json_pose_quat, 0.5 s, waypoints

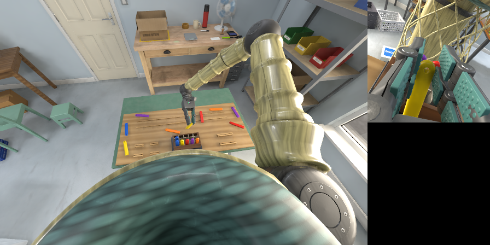R 525 -177 203, -95 11 -28, 7 98 17, 21. Base. Head -15 57. Camera 119 -19 848, 53 -14 -83, -26 -97 0
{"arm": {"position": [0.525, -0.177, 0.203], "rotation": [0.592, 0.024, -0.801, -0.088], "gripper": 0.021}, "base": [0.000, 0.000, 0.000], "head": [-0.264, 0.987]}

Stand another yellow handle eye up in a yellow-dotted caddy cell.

{"arm": {"position": [0.529, -0.112, 0.230], "rotation": [0.703, -0.025, -0.708, -0.062], "gripper": 0.000}}
